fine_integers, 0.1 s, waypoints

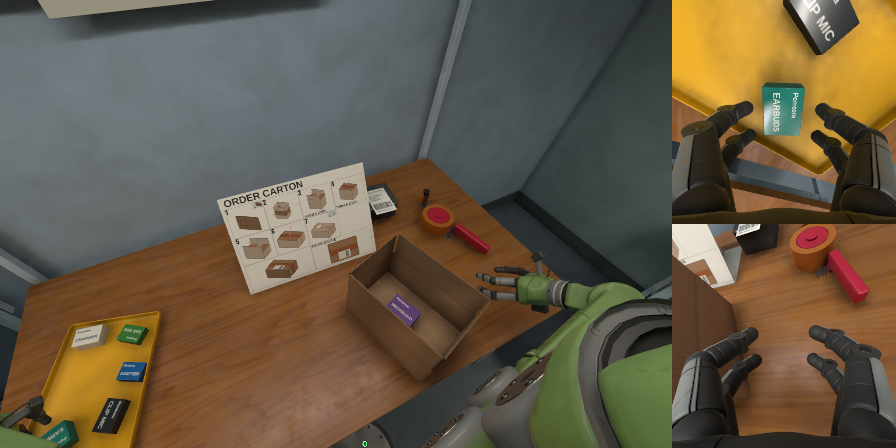R 406 -491 114, 66 33 -68, 22 -94 -25, 56, tips 18 -36 146, 18 36 147, -18 36 147, -18 -36 147. L 246 584 52, 0 0 -100, -82 -57 0, 69, tips 18 43 147, 18 -43 147, -18 -42 147, -18 42 147. Base. Camera 107 -14 803, 63 -11 -77, -18 -98 0
40605,-49149,11439,-26139,-1574,-10537,5554,1803,-3581,14628,1842,3574,14650,-1842,3612,14653,-1842,-3600,14663,24578,58364,5217,27804,-14620,29,6919,1829,4261,14680,1842,-4259,14676,-1842,-4237,14673,-1842,4219,14670,0,0,0

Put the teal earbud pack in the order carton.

40617,-49120,11458,-26077,-1649,-10560,5535,1803,-3631,14622,1842,3594,14655,-1842,3620,14647,-1842,-3568,14660,24557,58520,2572,27855,-14651,-1,6982,1830,4227,14680,1842,-4279,14677,-1842,-4270,14674,-1842,4252,14670,18,-3,0
